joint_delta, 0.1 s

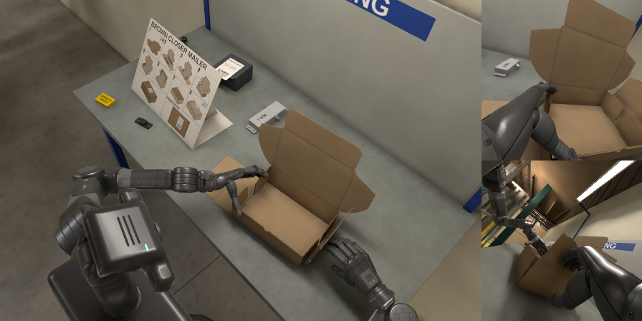R joints 36 33 -18 74 127 -78 -81, 500 -159 79, 9 81 -57, 6 57 82, 60, tips 15 9 124, 21 84 125, 4 84 125, -12 85 122, -28 87 109. L joints 26 54 -35 126 30 -43 94, 474 133 81, 27 -76 -58, -96 -28 -8, 96, tips 20 31 112, 22 -122 113, 9 -124 113, -14 -125 111, -29 -116 93. Torso joints 277. Base. Camera 20 -314 1107, 40 45 -80, 75 -66 0

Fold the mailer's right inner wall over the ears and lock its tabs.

R526485468494503494503501t500500500i501501500m500500500r500500500l500500500 L495496495487501508496500t495496502i500500500m495501500r501505503l500500499 B500500500
